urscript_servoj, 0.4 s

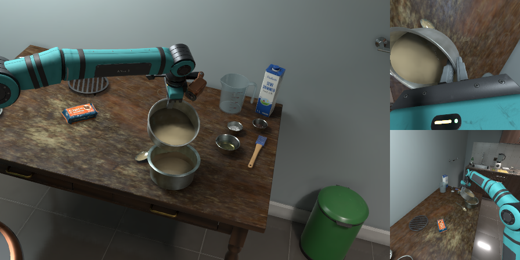R joints 9 20 74 16 84 8, 866 -63 225, 8 26 -96, 30 91 27, 10. Camera 140 -1178 1172, 48 62 -62, 84 -52 13
servoj([0.1529, 0.3442, 1.2905, 0.2776, 1.4705, 0.1397])
rq_move(232)

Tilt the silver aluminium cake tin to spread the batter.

servoj([0.0445, 0.3768, 1.3119, -0.0627, 1.4687, 0.2794])
rq_move(255)
